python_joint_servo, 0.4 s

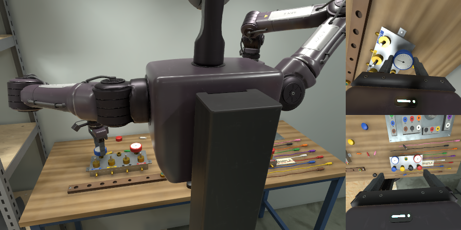R joints -13 132 25 117 -75 40 137, 405 -314 344, 0 0 -100, 0 -100 0, 110. L joints 84 60 -100 94 -74 -4 57, 474 329 75, 0 -1 -100, 91 40 0, 55. Torso joints 776. Base. Camera -478 201 673, 89 -19 -42, -21 -98 1
right.servo_j([-0.218, 2.311, 0.441, 2.047, -1.303, 0.689, 2.397])
right.gripper.move(0.110)
left.servo_j([1.469, 1.048, -1.752, 1.641, -1.300, -0.067, 1.004])
left.gripper.move(0.055)
torso.move(0.776)
base.move(0.000, 0.000, 0.000)

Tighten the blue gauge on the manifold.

right.servo_j([-0.216, 2.310, 0.441, 2.049, -1.304, 0.690, 2.396])
left.servo_j([1.539, 1.045, -1.846, 1.656, -1.261, -0.039, 0.090])
left.gripper.move(0.051)
